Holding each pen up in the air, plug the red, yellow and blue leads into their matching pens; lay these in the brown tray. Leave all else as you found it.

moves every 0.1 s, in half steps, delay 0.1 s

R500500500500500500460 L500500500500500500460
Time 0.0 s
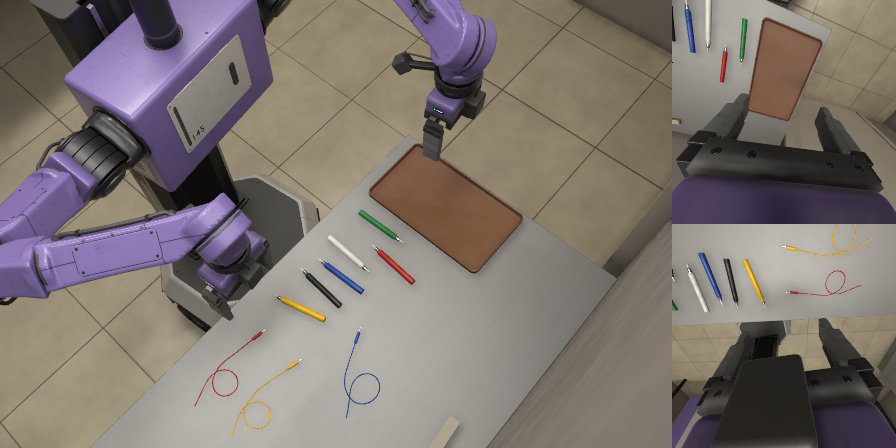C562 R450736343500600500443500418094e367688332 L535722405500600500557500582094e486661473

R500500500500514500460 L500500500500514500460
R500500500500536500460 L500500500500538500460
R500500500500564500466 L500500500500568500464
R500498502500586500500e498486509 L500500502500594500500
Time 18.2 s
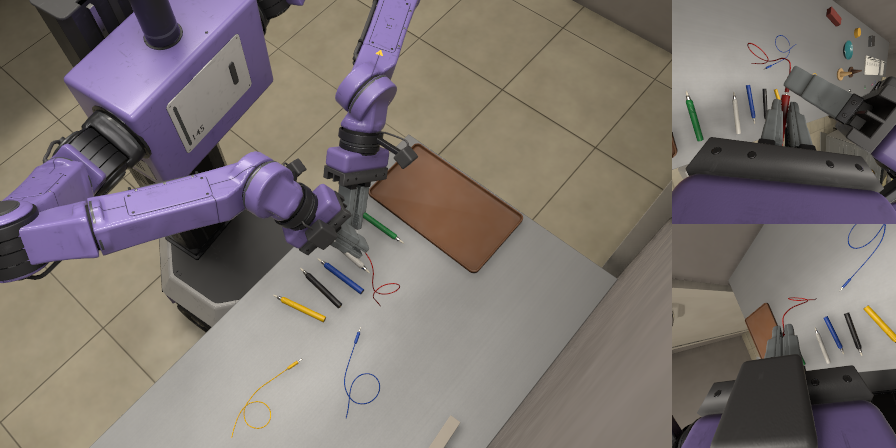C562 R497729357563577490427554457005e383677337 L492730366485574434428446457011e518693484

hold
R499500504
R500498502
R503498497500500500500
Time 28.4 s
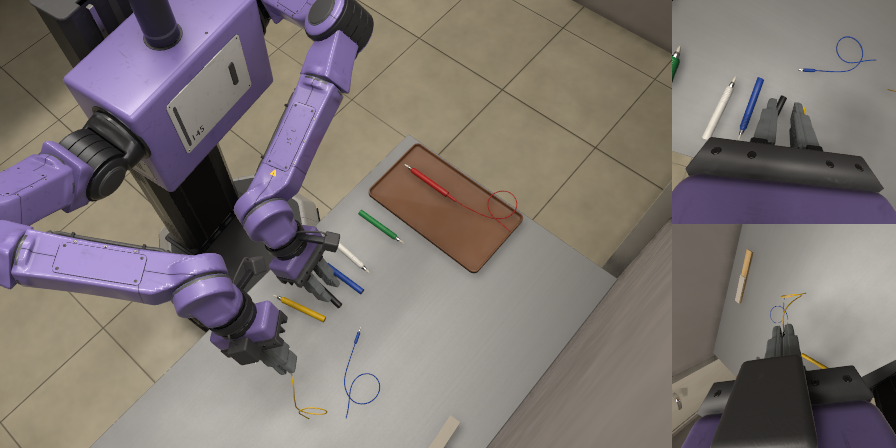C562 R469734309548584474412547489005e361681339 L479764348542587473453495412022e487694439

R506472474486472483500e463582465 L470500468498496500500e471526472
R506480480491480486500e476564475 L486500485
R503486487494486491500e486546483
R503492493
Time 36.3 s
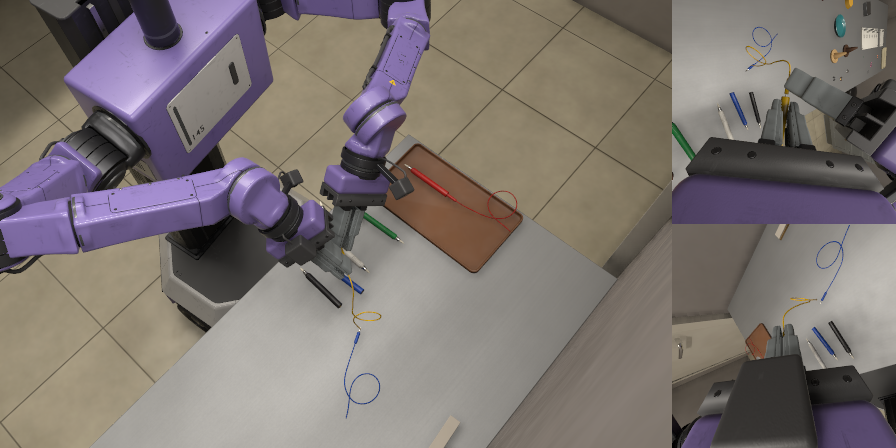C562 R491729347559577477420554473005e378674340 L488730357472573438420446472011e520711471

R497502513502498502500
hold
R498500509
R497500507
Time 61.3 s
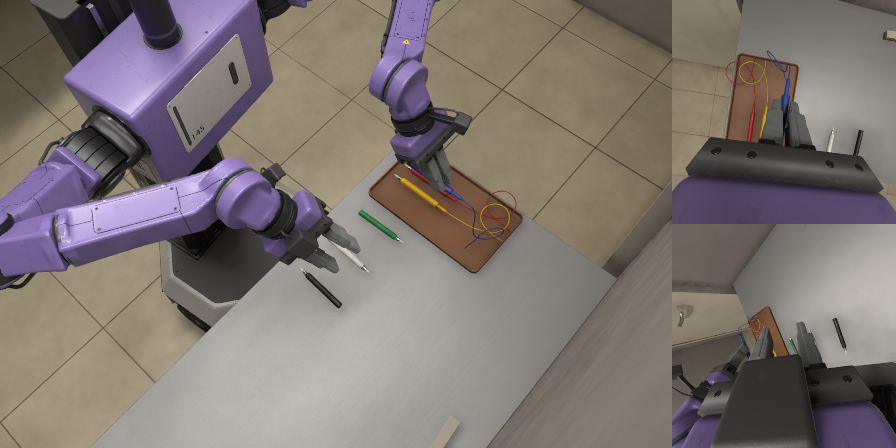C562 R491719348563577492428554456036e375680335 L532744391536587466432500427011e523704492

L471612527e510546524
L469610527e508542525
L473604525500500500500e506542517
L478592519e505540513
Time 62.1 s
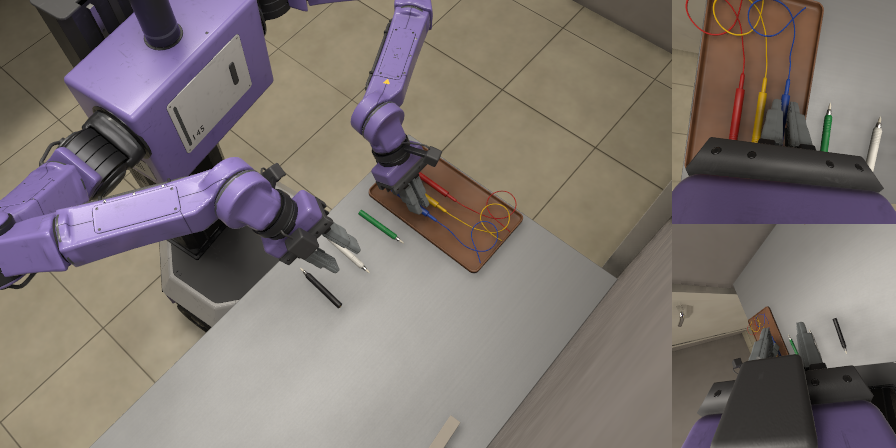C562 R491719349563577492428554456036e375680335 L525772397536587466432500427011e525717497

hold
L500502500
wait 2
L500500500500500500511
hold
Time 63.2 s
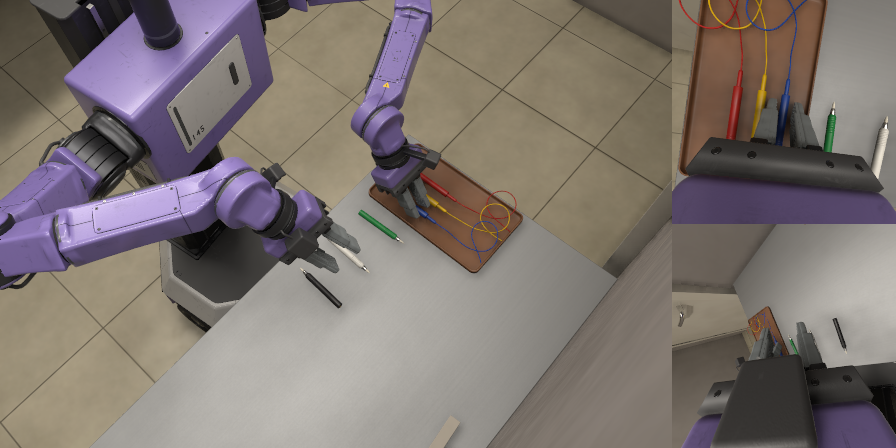C562 R491719349563577492428554456036e375680335 L525773397536587466432500427022e525717497

L500456500
L500432500e497470503
L500408500e496464501
L500394500e494458501
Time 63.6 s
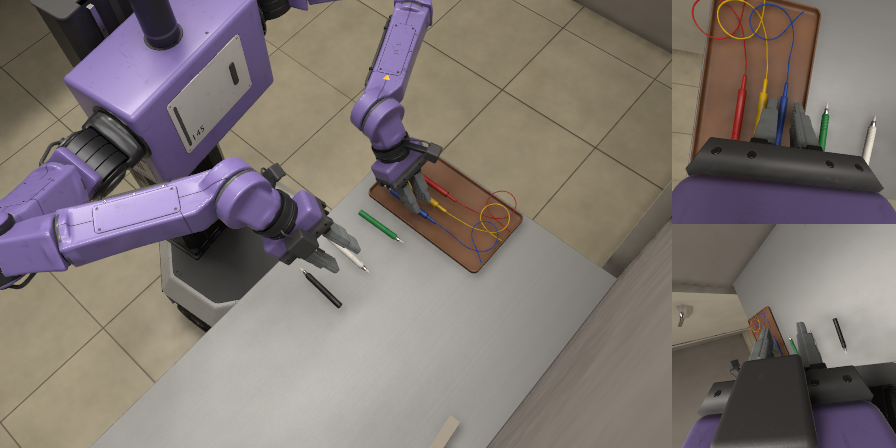C562 R491719349563577492428554456036e375680335 L525764397536587466432500427022e524712497

L500394500e492452500
L500410500e491458498
L500432500e493470497
L500460500
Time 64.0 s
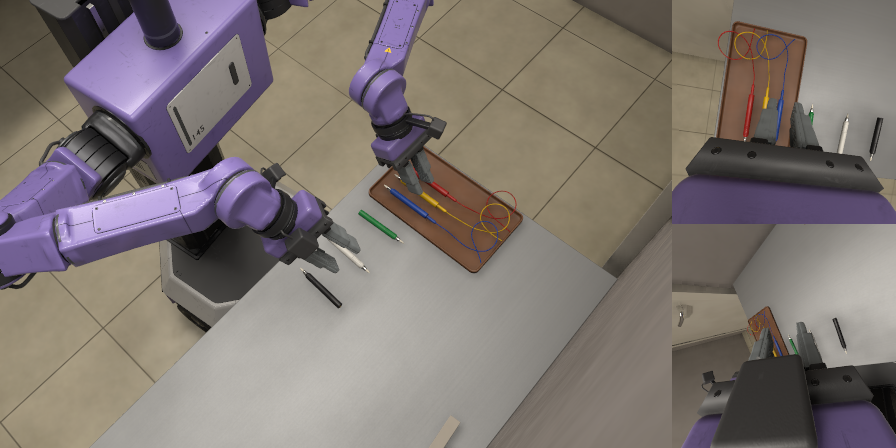C562 R491719349563577492428554456036e375680335 L525747397536587466432500427022e523705497

L500482500
R500500500
hold
hold
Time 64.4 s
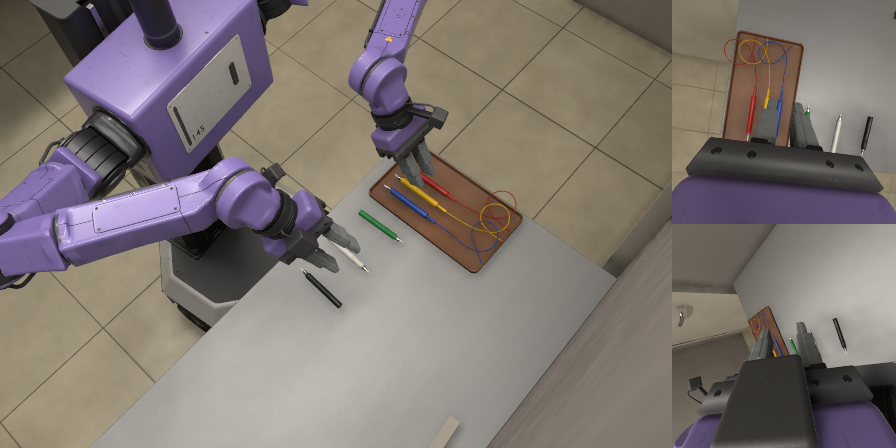C562 R491719349563577492428554456036e375680335 L525743397536587466432500427022e523704497

hold
hold
hold
hold
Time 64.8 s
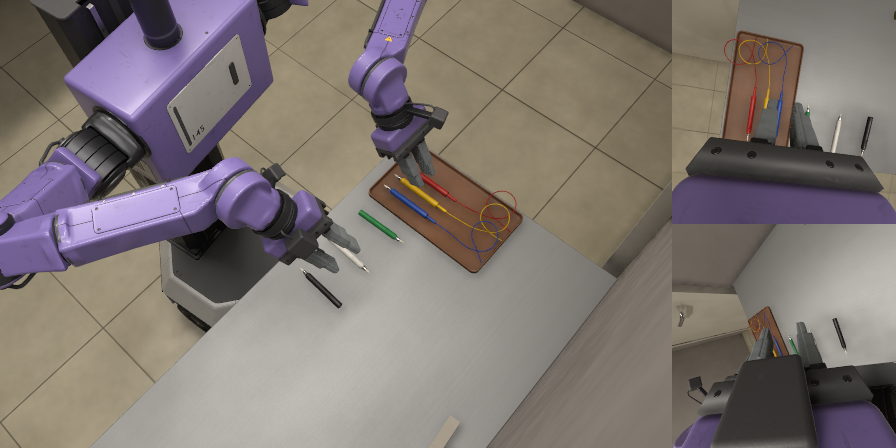C562 R491719348563577492428554456036e375680335 L525743397536587466432500427022e523704497

hold
hold
hold
hold
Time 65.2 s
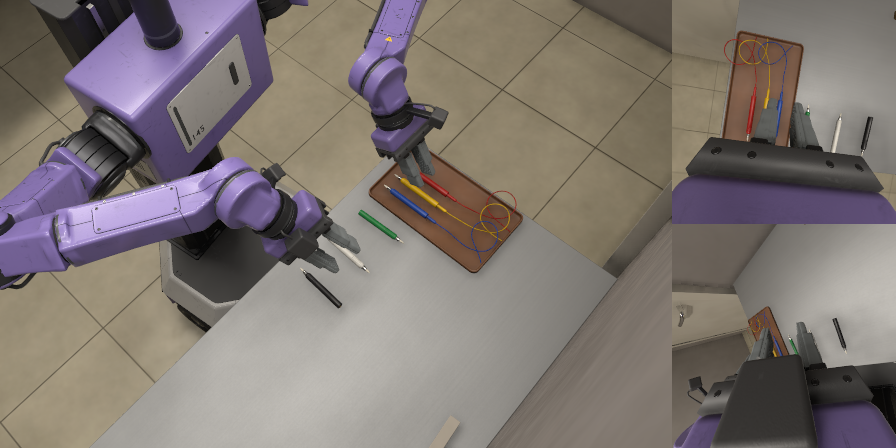C562 R491719348563577492428554456036e375680335 L525743397536587466432500427022e523704497

done
